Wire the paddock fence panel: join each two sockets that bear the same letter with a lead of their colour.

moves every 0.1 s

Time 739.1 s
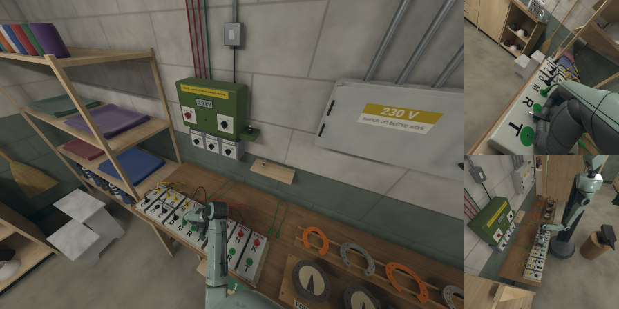C539 R459701347501600502413500550000t522541627i525566629m508552586r487549576e490673255 E438538

Rt504526485i505477484m500500496r500500497
R500498500i505477485m500500496r500500497
R500494500t504522489i505479488m500500496r500501497
R500489500t503515493i503486493m500500496r500501497
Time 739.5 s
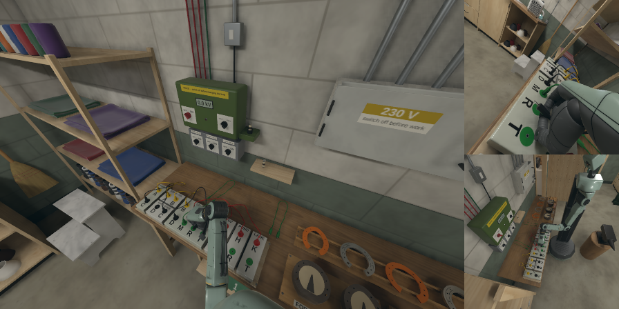C539 R459699347501600502413500550000t522547626i526561627m508552581r487549573e490673255 E438538

R499481500t502512495i502489495r500501497
R499472500t502510496i502491496m500500497r500501497
R495466502501500498500t502511495i502490495m500501497r500501497
R489464504505501496500t502512494i502489494
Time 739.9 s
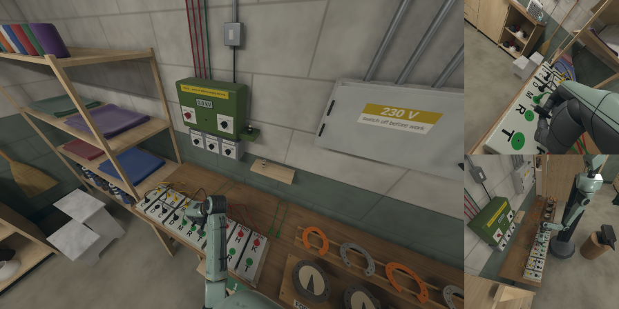C539 R458688348502600503413500550000t522547627i526560629m508553577r486550569e489671260 E438538

R479465508510502493500t503516492i503486492m500501499r500501498
R468470512514502489500t503517491i503485491
R462475514517503487500t504520488i504482488
R460480515519503486500t504520489i504484489
